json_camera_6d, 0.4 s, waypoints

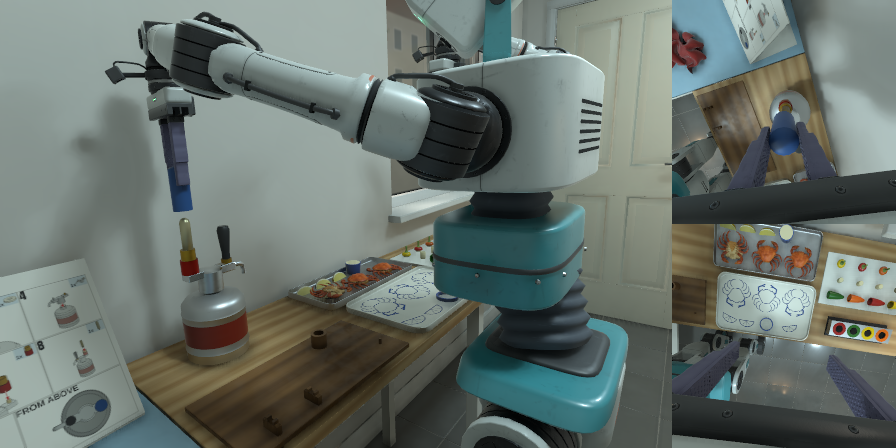R 310 -275 1077, 5 98 20, 66 -18 73, 128. L -314 -90 772, 6 98 19, -63 -12 77, 37. Base. Camera 441, -6 -98 -20
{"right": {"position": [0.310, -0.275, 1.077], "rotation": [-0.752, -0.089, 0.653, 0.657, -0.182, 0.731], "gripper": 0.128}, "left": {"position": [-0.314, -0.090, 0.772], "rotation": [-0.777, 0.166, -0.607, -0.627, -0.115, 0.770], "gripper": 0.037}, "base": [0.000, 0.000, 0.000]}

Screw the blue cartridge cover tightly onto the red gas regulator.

{"right": {"position": [0.310, -0.275, 1.077], "rotation": [-0.752, -0.089, 0.654, 0.657, -0.182, 0.731], "gripper": 0.128}, "left": {"position": [-0.315, -0.062, 0.780], "rotation": [-0.778, 0.165, -0.606, -0.625, -0.120, 0.771], "gripper": 0.001}, "base": [0.000, 0.000, 0.000]}
